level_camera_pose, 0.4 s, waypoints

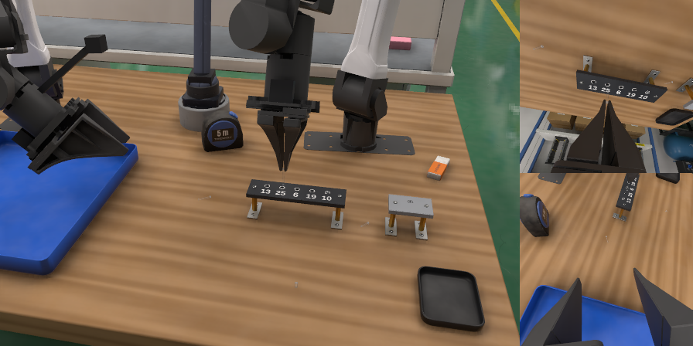R -206 369 650, 69 72 -5, 22 -27 -94, 75. L 33 382 610, -8 90 -42, 98 0 -19, 4. Camera 469, 0 55 84, 100 0 0
R449592412569572495522473406075 L508596403492590458598500481004

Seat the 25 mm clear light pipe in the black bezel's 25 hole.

L508596403490594468598504480000
